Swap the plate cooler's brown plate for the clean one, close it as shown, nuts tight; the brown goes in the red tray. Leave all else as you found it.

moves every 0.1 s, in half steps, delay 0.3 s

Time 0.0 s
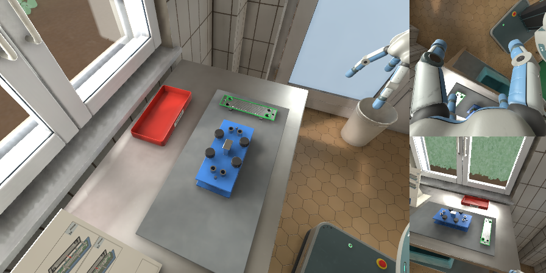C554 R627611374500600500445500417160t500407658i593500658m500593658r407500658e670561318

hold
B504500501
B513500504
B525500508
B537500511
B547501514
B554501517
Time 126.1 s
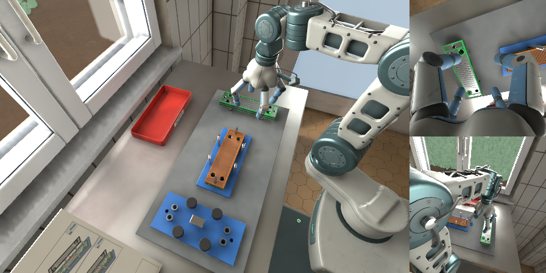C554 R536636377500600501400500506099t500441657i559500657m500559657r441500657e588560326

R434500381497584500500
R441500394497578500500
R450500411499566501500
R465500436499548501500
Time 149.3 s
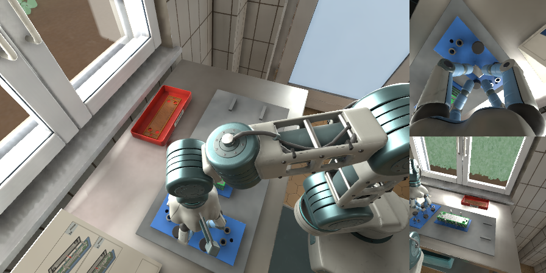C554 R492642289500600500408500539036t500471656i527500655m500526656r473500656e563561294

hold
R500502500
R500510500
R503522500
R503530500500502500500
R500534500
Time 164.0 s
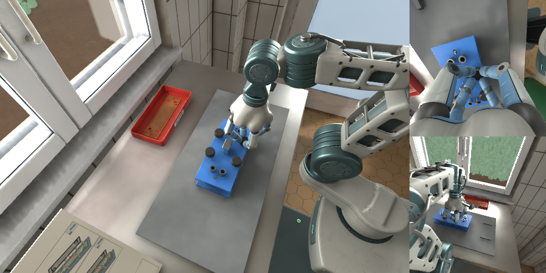C554 R527636346499600500501500400018t500482657i518500657m500518657r482500657e595562322

R500514500499622499500m500502502
R500516500500622497500
R500516500500624497500r498500502
R499514501499624499500t500500501
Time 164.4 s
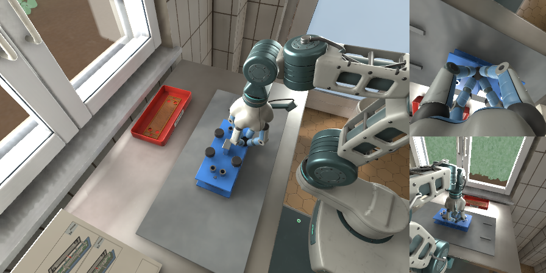C554 R528637345499600500423499437018t500481657i519500657m500518657r482500657e593562316

R500516500499622499500
R500516500499622499500
R499516501499622499500i501500501
R499516501499622499500
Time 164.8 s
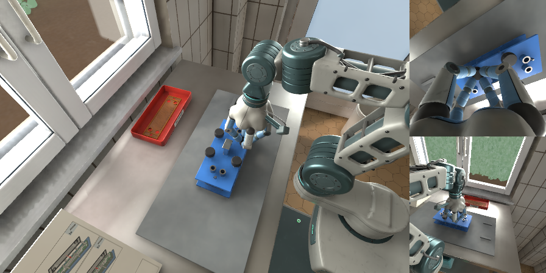C554 R527637345499600500406499533018t500481657i519500657m500518657r482500657e588562307

R500516500499622499500m500503501
R500516500499622499500i501500501
R500516500499622499500r497500501
R500516500500622500500
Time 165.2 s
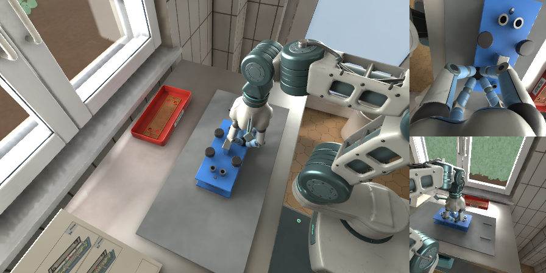C554 R527637345499600500467500594018t500481658i519500658m500518657r482500658e584562302

R500516500500622500500m500503502
R500516500499622499500
R500516500499622499500
R500516500500622500500
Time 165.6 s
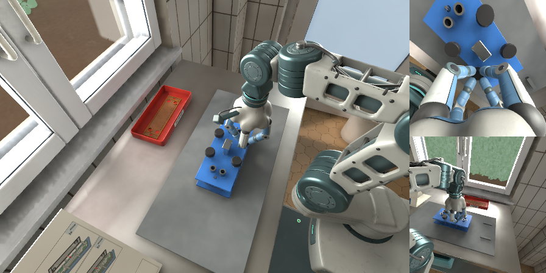C554 R527637345499600500543500590018t500481658i519500658m500519657r481500657e581561298

R500516500500622500500
R500516500499622499500
R500516500499616499500
R500516500499574499500t500499500
